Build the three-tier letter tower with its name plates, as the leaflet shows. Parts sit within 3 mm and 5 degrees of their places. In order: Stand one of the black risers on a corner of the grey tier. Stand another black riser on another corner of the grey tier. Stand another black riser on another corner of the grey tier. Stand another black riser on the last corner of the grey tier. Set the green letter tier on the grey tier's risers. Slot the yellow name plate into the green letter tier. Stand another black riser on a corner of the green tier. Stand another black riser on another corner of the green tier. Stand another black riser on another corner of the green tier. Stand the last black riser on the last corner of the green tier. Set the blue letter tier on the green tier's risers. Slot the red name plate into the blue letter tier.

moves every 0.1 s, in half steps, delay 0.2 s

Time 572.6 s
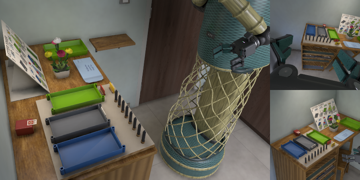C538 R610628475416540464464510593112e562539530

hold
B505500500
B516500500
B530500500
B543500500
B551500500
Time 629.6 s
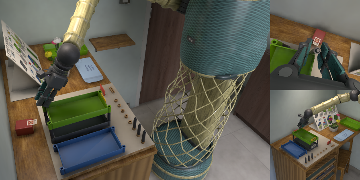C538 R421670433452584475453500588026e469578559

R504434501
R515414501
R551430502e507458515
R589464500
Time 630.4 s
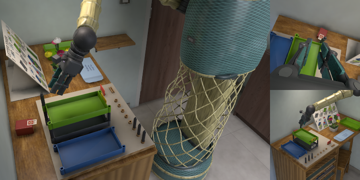C538 R443652434452584475453500588026e473563562

R609516499
R609518499
R608522500
R606524501500500500500
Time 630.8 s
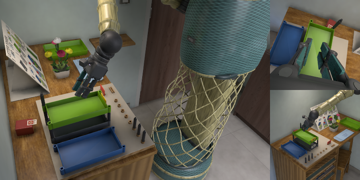C538 R467655434452584475453499588026e477558558

R606528501
R604532501
R601538500
R601544500
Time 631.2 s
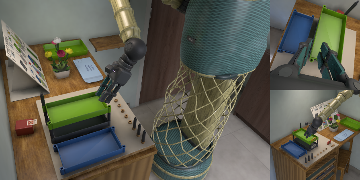C538 R490661435451584475453499588026e481556550

R595552500
R589562500
R574574501
R561584501
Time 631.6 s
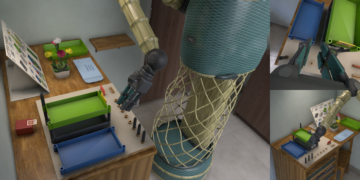C538 R511672435451584475453499588026e486560538

R536590501
R515586499
R503562501
R501538502
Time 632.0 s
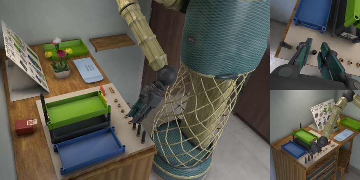C538 R520691435452584475453499588026e489571528

R501516502
hold
R498500501
hold
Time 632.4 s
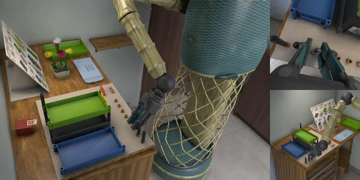C538 R520696435452584475453500588026e489575527

R500500500
hold
R502498499500500500473
hold
R500500500
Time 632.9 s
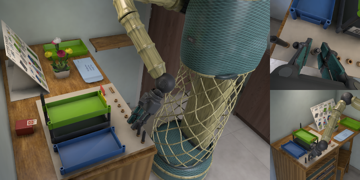C538 R520696435452584475453500588026e489575527

hold
hold
hold
R500490500
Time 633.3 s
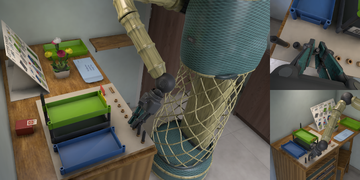C538 R520696435452584475453500588012e488575527

R500474500
R484454495
R453438486
R427436478
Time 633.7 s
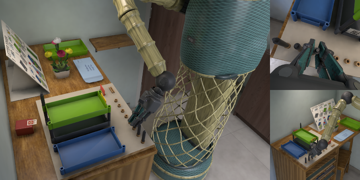C538 R518690435452584475453500588012e488571529

R411442473
R406450470
R404456471
R401458470
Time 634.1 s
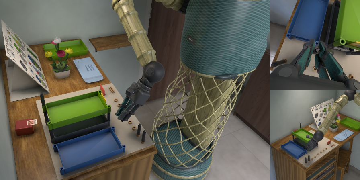C538 R500678429452584475453499588012e484566537

R401462470498500501500
R401466470
R399468470
R399470470
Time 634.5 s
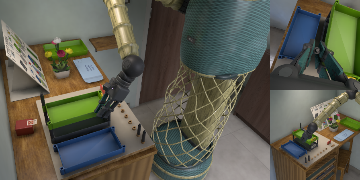C538 R478670422452584475453500588012e481566542

R397470469
R397476469
R397480469
R399486470
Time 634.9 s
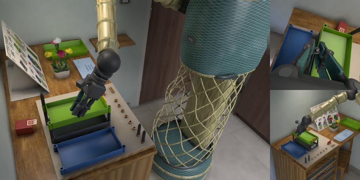C538 R456664415453585475453500588012e479570542

R406494472
R430508479
R462518487
R487520494
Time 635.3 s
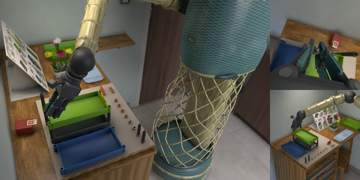C538 R436663409453585475453500588012e479578539

hold
hold
hold
hold
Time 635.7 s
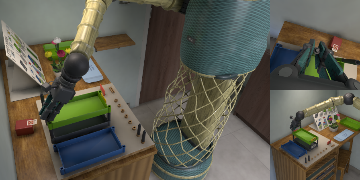C538 R434665409452584475453500588012e479580538

hold
R503504501
R503510501497500499500
R500514500
R500514500
R500514500
